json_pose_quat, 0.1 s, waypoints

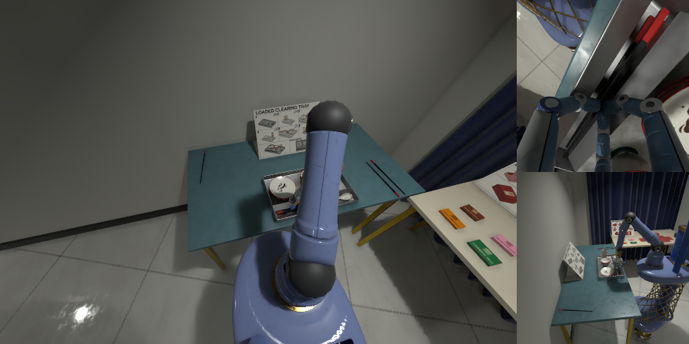R 365 -164 810, 0 0 -100, 100 4 0, 4, tips 0 -13 133, 7 5 133, -7 5 133. Base. Camera 14 134 1601, 61 -14 -78, -23 -97 0
{"arm": {"position": [0.365, -0.164, 0.810], "rotation": [0.002, -0.694, -0.720, -0.002], "gripper": 0.004, "thumb": [0.000, -0.013, 0.133], "index": [0.007, 0.005, 0.133], "middle": [-0.007, 0.005, 0.133]}, "base": [0.000, 0.000, 0.000]}

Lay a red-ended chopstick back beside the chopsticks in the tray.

{"arm": {"position": [0.365, -0.165, 0.810], "gripper": 0.010, "thumb": [0.000, -0.015, 0.134], "index": [0.010, 0.007, 0.133], "middle": [-0.010, 0.007, 0.133]}}
